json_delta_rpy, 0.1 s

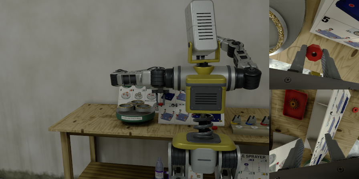R 530 -19 363, 1 0 -100, -90 -44 -1, 45. L 363 238 142, -1 0 -100, 11 -99 0, 30. Base. Camera -1278 110 594, 96 17 -21, 17 -98 -3

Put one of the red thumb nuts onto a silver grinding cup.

{"left": {"position": {"x": 11.4, "y": 18.0, "z": 5.6}, "rotation": {"roll": -0.1, "pitch": -0.2, "yaw": 0.5}, "grip": 0.01}}
